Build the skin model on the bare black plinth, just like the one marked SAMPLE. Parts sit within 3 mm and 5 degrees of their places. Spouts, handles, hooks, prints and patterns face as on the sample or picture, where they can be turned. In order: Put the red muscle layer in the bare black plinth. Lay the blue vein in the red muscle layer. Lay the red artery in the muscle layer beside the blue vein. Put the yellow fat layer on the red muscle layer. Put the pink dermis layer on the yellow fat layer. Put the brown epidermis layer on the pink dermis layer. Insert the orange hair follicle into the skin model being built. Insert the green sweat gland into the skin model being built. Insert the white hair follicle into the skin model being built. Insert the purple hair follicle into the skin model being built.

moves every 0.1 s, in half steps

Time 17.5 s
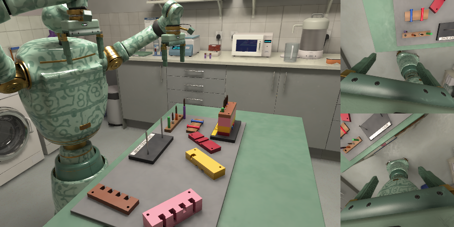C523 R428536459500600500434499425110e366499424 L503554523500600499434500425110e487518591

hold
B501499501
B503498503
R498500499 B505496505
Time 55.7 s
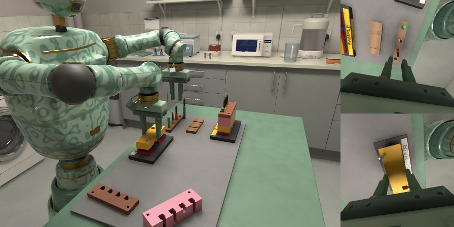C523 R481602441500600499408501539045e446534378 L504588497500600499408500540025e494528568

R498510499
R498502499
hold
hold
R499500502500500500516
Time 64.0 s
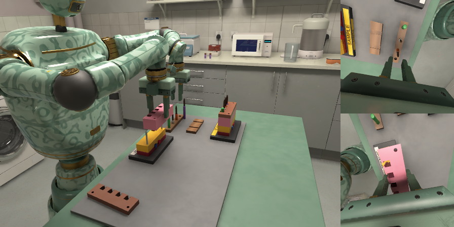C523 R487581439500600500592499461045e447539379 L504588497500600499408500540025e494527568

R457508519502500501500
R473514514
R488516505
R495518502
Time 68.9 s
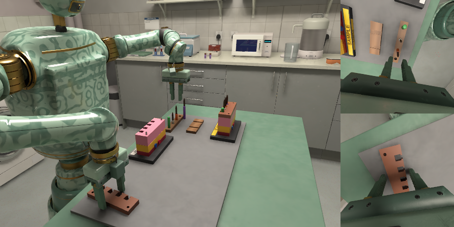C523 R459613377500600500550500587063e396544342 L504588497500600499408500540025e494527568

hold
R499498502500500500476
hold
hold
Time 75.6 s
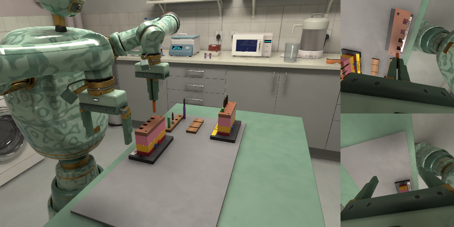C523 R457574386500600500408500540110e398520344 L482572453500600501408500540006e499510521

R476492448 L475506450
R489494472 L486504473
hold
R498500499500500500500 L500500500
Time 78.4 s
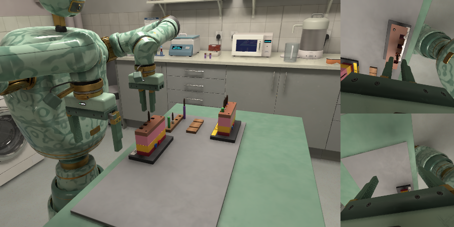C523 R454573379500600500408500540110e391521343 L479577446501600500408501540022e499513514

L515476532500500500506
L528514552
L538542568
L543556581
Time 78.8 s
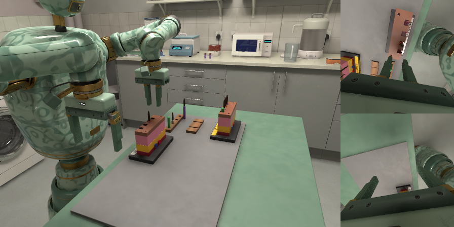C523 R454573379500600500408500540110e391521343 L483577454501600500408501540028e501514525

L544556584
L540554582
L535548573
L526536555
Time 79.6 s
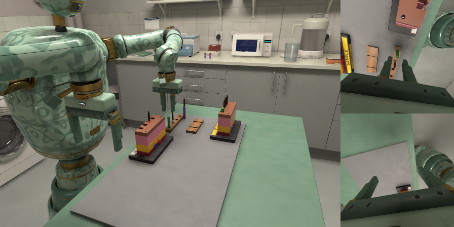C523 R454573379500600500408500540110e391521343 L495593477501600500408501540028e502526548

hold
L500510500
L500524500
L499536502
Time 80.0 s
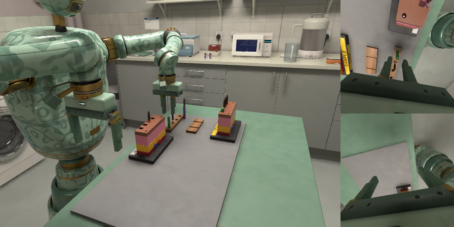C523 R454573379500600500408500540110e391521343 L495596477501600500408501540028e502528548

L497538501
L497530501
L499516502500500500500
L499506502
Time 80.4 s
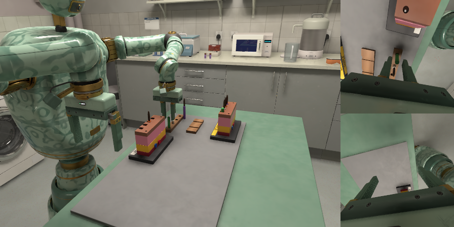C523 R454573379500600500408500540110e391521343 L495602477500600500408500540028e502532547

hold
hold
L500500500500500500480
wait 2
L498498499
hold
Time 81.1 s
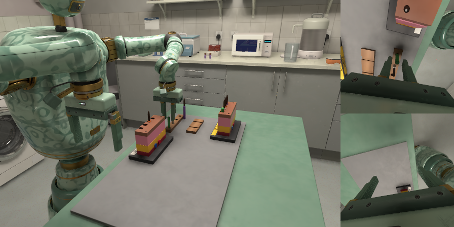C523 R454573379500600500408500540110e391521343 L495602477500600500408500540028e502532547

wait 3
L499498502500500500497
hold
L500500500
hold
hold
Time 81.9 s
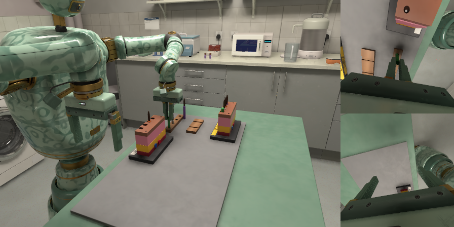C523 R454573379500600500408500540110e391521343 L495602477500600500408500540010e502532547

L499486502
L498470499
L496448494
L493430488
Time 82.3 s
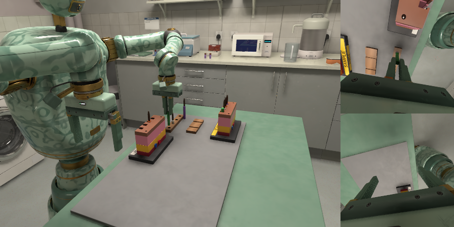C523 R454573379500600500408500540110e391521343 L495594476501600500408501540010e502528547

L482418469
L475414450
L468416438
L466418432
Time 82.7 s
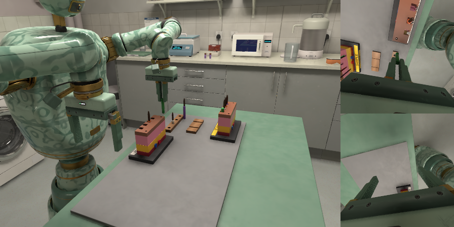C523 R454573379500600500408500540110e391521343 L489576465501600500408501540010e501516538

L465420431499500502500
L464422433
L463430431
L464446429
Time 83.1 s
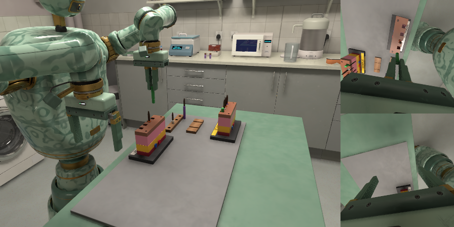C523 R454573379500600500408500540110e391521343 L482560450500600500408500540010e497503523

L462486428
L463526431498500499500
L468556438
L475566450
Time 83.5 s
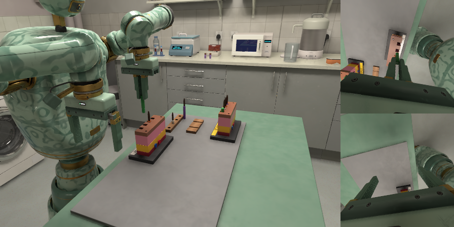C523 R454573379500600500408500540110e391521343 L475566436500600500408500540010e493504507

L481556466
L487534480
R499498502 L495516491
hold
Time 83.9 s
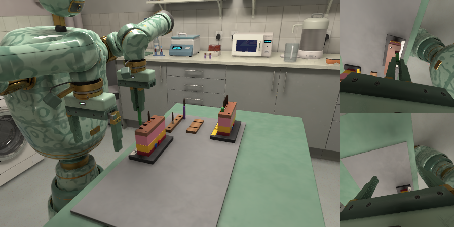C523 R454573379500600500408500540110e391521343 L473573432500600500408500540010e493509500

hold
L499500502
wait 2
L501506503
L501512503503500499500
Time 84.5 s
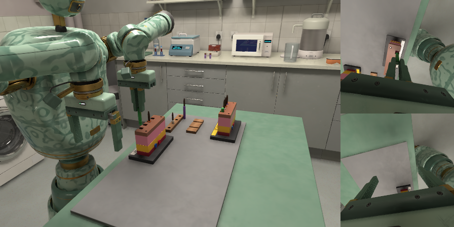C523 R454573379500600500408500540110e391521343 L473573432500600500408501540010e493509500

L502516501
L500516500
L497518501
L497524501
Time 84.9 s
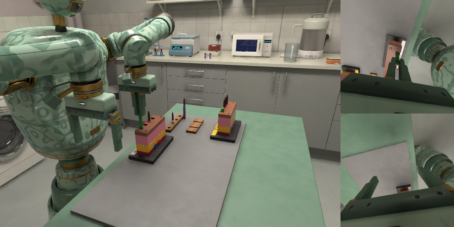C523 R454573379500600500408500540110e391521343 L473577432501600501408500540010e494511499

L500532500
L500538500
L499536502
L499532502
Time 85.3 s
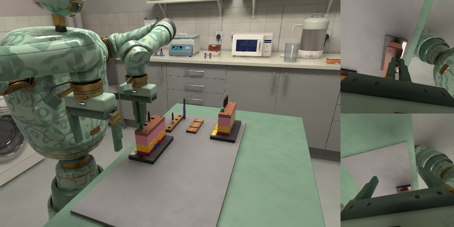C523 R454573379500600500408500540110e391521343 L473584432501600501408500540010e495516499

L499522502
L499514502
hold
hold
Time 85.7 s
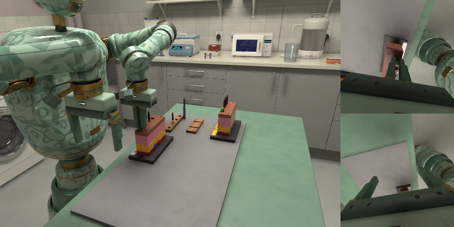C523 R454573379500600500408500540110e391521343 L473588432501600501408500540010e495518498

hold
hold
L500500500
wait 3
L499500502500500500516
hold
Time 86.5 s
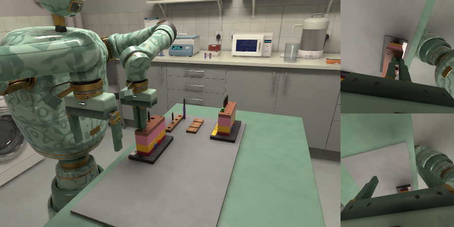C523 R454573379500600500408500540110e391521343 L473588432501600501408500540016e495518498

hold
hold
L498496499
L498488499
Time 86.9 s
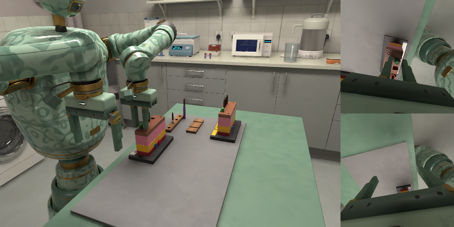C523 R454573379500600500408500540110e391521343 L473588432501600501408500540026e495518498

L499474502
L505452512
L512436526
L525442554
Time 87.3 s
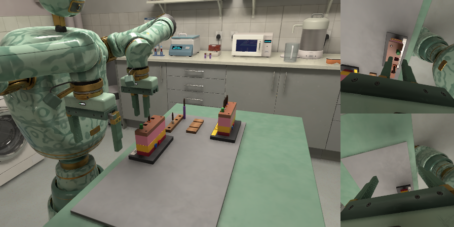C523 R454573379500600500408500540110e391521343 L475577436501600501408501540026e495512502

L538462581
L546488596
L547512599500500500500
L548530597
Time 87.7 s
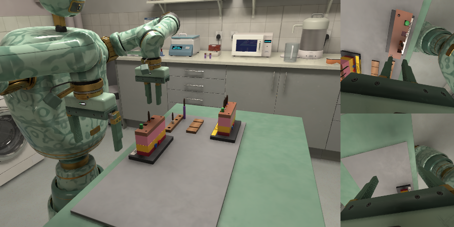C523 R454573379500600500408500540110e391521343 L485576456501600500408501540026e500511523

L545542594
L545548594
L544548593
L541546589
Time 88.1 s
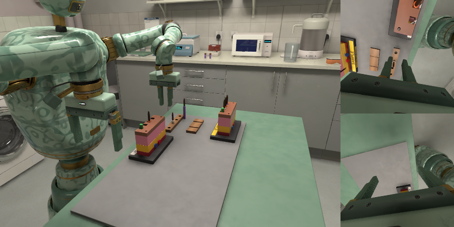C523 R454573379500600500408500540110e391521343 L493585473500600500408501540026e501519544

L536540580
L526530560
L517518537
L509508518
